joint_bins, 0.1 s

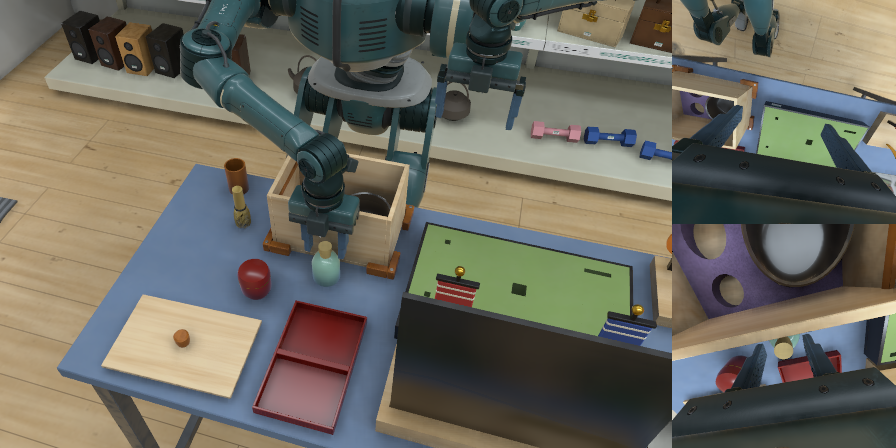R joints 92 -7 -101 59 -83 82 -116, 501 86 847, 1 0 -100, -2 100 0, 52. L joints -4 113 29 133 -57 91 -130, 280 291 1022, 0 0 -100, 0 100 0, 110. Torso joints 312. Base. Camera 1157 332 1666, -64 -22 -74, -31 95 -2

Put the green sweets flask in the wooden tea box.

128 128 128 128 128 128 128 27 128 128 128 128 128 128 128 255 128 128 128 128
